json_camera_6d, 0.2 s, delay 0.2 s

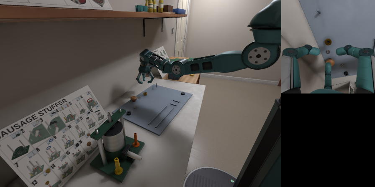R 34 -86 1084, 4 88 47, 13 46 -88, 46, tips 0 -32 137, 27 16 137, -27 16 136. Base. Camera 1414, -5 -88 -47
{"arm": {"position": [0.034, -0.086, 1.084], "rotation": [0.991, -0.098, 0.094, 0.129, 0.463, -0.877], "gripper": 0.046, "thumb": [0.000, -0.032, 0.137], "index": [0.027, 0.016, 0.137], "middle": [-0.027, 0.016, 0.136]}, "base": [0.000, 0.000, 0.000]}

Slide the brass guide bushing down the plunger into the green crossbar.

{"arm": {"position": [0.035, -0.054, 1.102], "rotation": [0.991, -0.097, 0.094, 0.129, 0.462, -0.877], "gripper": 0.046, "thumb": [0.000, -0.032, 0.136], "index": [0.028, 0.015, 0.137], "middle": [-0.027, 0.015, 0.136]}, "base": [0.000, 0.000, 0.000]}
